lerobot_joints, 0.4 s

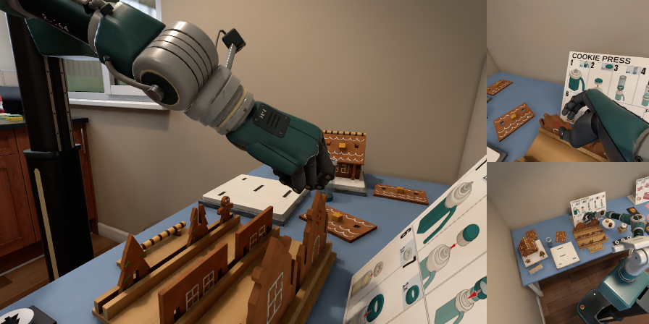R joints 67 63 -94 64 137 -19 -6, 657 -389 190, 22 56 -80, 95 -32 4, 21, tips 15 28 124, 24 65 125, 6 65 125, -10 40 66, -21 39 60. Torso joints 845. Base. Camera 622 -772 308, -12 96 -25, 99 13 2
{"j1.pos": 67.1, "j2.pos": 62.5, "j3.pos": -93.6, "j4.pos": 63.8, "j5.pos": 137.3, "j6.pos": -18.7, "j7.pos": -6.0, "grip.pos": 22, "thumb_x.pos": 15.1, "thumb_y.pos": 28.5, "thumb_z.pos": 124.3, "index_x.pos": 23.6, "index_y.pos": 65.0, "index_z.pos": 125.2, "middle_x.pos": 5.9, "middle_y.pos": 64.6, "middle_z.pos": 125.4, "ring_x.pos": -9.9, "ring_y.pos": 40.2, "ring_z.pos": 66.2, "little_x.pos": -21.5, "little_y.pos": 39.2, "little_z.pos": 59.8, "t1.pos": 844.6, "forward.pos": 0.0, "left.pos": 0.0, "turn_left.pos": 0.0}

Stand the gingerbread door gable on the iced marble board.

{"j1.pos": 68.1, "j2.pos": 58.8, "j3.pos": -96.4, "j4.pos": 57.8, "j5.pos": 136.3, "j6.pos": -18.0, "j7.pos": 0.5, "grip.pos": 22, "thumb_x.pos": 15.1, "thumb_y.pos": 29.3, "thumb_z.pos": 124.4, "index_x.pos": 23.8, "index_y.pos": 65.3, "index_z.pos": 125.6, "middle_x.pos": 5.9, "middle_y.pos": 64.7, "middle_z.pos": 125.5, "ring_x.pos": -9.2, "ring_y.pos": 40.2, "ring_z.pos": 66.3, "little_x.pos": -21.1, "little_y.pos": 38.7, "little_z.pos": 59.1, "t1.pos": 844.6, "forward.pos": 0.0, "left.pos": -0.1, "turn_left.pos": 0.0}
